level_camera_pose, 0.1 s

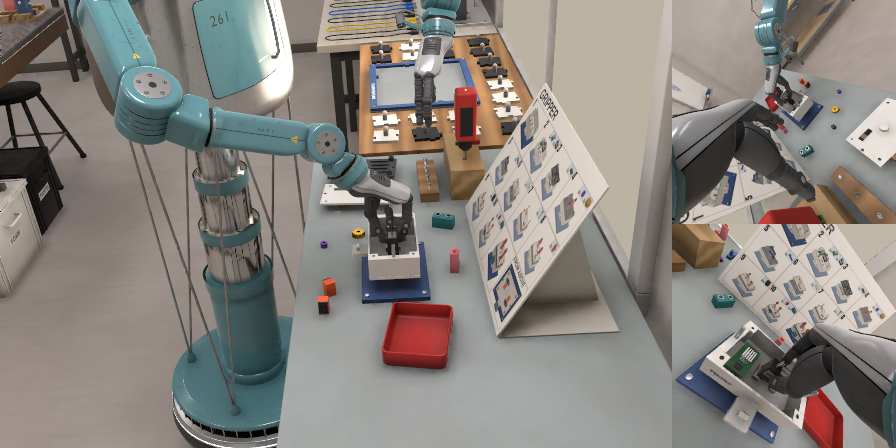R 39 709 1146, 2 100 -2, 100 -2 -3, 7, tips 15 31 124, 15 62 126, 7 45 65. L 132 581 1405, 0 100 0, 26 0 97, 96, tips 15 12 123, 21 -106 124, 4 -106 125. Base. Camera 1599, -4 51 86, 100 9 0
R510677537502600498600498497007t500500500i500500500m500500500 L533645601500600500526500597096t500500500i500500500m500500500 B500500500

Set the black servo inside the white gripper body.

R510678537502600498600498497000t501507498i501493498
